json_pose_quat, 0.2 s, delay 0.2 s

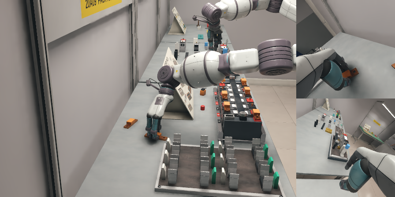R 719 -430 226, 0 0 -100, -42 -91 0, 25, tips 21 26 153, 22 89 154, 8 54 93. L 978 283 7, 0 1 -100, -23 -97 -1, 20, tips 21 -38 153, 34 -78 154, 9 -79 154. Base. Camera 829 1589 660, 13 -93 -35, -99 -14 0
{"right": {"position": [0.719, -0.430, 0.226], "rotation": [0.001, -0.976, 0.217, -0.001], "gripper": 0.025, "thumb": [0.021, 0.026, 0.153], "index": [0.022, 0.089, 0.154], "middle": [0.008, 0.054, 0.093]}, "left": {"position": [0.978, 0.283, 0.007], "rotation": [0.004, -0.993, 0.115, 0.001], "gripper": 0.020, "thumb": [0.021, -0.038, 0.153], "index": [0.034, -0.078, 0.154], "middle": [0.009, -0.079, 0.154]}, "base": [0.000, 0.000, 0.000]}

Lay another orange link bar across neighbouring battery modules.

{"right": {"position": [0.719, -0.430, 0.227], "middle": [0.009, 0.055, 0.092]}, "left": {"position": [0.972, 0.273, 0.089], "rotation": [0.003, -0.992, 0.128, 0.000], "gripper": 0.005, "thumb": [0.024, -0.055, 0.148], "index": [0.032, -0.069, 0.152], "middle": [0.009, -0.073, 0.152]}}
